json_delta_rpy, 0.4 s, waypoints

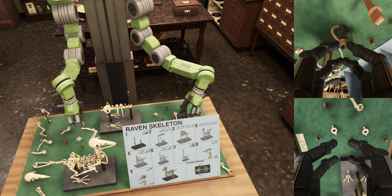R 484 -196 133, 0 -1 -100, -100 1 0, 19, tips 18 -17 147, 18 17 147, -18 17 147, -18 -18 146. L 500 381 90, 20 -37 -91, 88 47 0, 10, tips 19 13 146, 18 -13 146, -18 -5 146, -18 5 146. Base. Camera 1264 102 979, -73 7 -69, 13 99 -4

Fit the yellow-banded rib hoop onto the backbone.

{"right": {"position": {"x": -0.2, "y": -0.3, "z": 0.0}, "rotation": {"roll": 0.0, "pitch": 0.1, "yaw": 0.0}, "grip": 0.14, "thumb": {"thumb_x": 0.0, "thumb_y": 0.6, "thumb_z": -0.7}, "index": {"index_x": 0.0, "index_y": -0.1, "index_z": 0.0}, "middle": {"middle_x": 0.0, "middle_y": 0.1, "middle_z": 0.1}, "ring": {"ring_x": 0.0, "ring_y": 0.5, "ring_z": 0.2}}, "left": {"position": {"x": 0.6, "y": -6.5, "z": 63.0}, "rotation": {"roll": 0.1, "pitch": 0.0, "yaw": -0.1}, "grip": 0.00, "thumb": {"thumb_x": -0.1, "thumb_y": -18.2, "thumb_z": -8.8}, "index": {"index_x": 0.0, "index_y": 26.0, "index_z": -13.6}, "middle": {"middle_x": 0.0, "middle_y": 27.6, "middle_z": -16.6}, "ring": {"ring_x": 0.0, "ring_y": -28.2, "ring_z": -17.7}}, "base": {"forward": -0.1, "left": -0.1, "turn_left": 0.0}}
